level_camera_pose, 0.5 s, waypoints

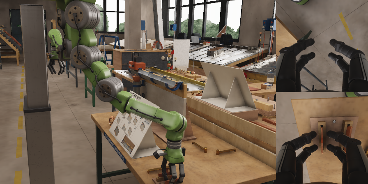R 154 606 1009, 0 100 -1, -38 1 93, 22, tips 18 -19 146, 18 19 147, -18 19 147, -18 -19 147. L -564 295 1860, 0 100 0, -97 0 23, 33, tips 19 24 146, 18 -25 147, -18 -24 147, -18 24 147. Base. Camera 647, 0 22 97, 100 -2 0
R538651502500600499462501593022t500500500i500500500m500500500r500500500 L359574715500600500403500523033t500500500i500500500m500500500r500500500 B500500500

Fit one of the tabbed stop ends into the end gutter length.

R538651502500600499462501593011t500505500i500494500m500495500r500505500 Li500499500m500501499
